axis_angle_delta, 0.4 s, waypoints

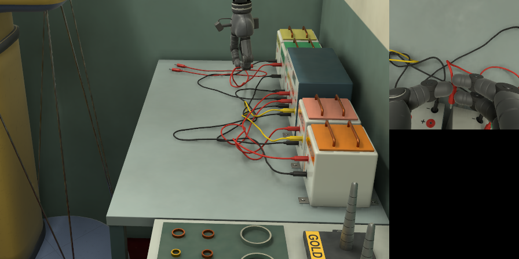R 680 -20 103, 6 1 -100, -20 98 0, 0, tips 0 -14 158, 15 6 160, -15 11 160. Base. Camera 604 -1704 682, -4 90 -43, 100 5 0

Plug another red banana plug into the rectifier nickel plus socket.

position: 7.3 -2.2 -2.5; rotation: 0.00 -0.03 -1.00 11.4; thumb: 0.0 2.1 -1.5; index: 0.0 -1.8 -1.2; middle: 0.0 -1.9 -1.1
